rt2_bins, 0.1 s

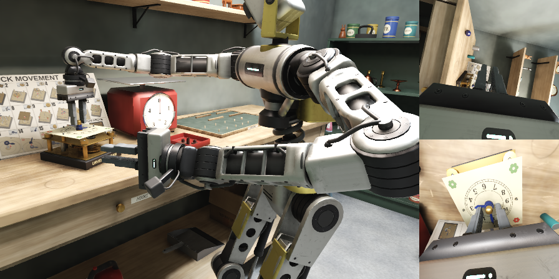R 594 -316 133, 0 0 -100, 64 77 0, 28. L 485 170 170, 86 -50 0, 0 0 100, 12. Base. Camera 463 780 370, -28 -92 -27, -96 28 3

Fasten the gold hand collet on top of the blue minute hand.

0 128 128 132 128 128 128 190 128 128 128 128 128 128 226 128 128 128
